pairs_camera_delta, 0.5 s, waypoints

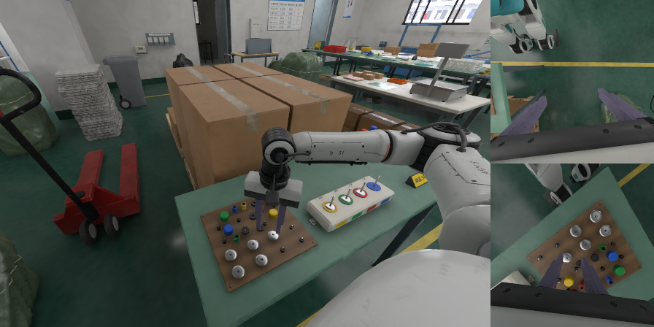R 66 174 534, 1 81 59, -95 -18 26, 44. L -479 200 147, 0 81 59, -82 34 -46, 128. Base. Camera 528, 0 -81 -59

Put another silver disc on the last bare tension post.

R: position x=-43 y=+28 z=-4 rotation rx=+0.0 ry=-0.2 rz=+0.3 | L: position x=+0 y=+0 z=+0 rotation rx=+0.0 ry=+0.0 rz=+0.0 | base forward=+0 left=+0 turn_left=+0.0
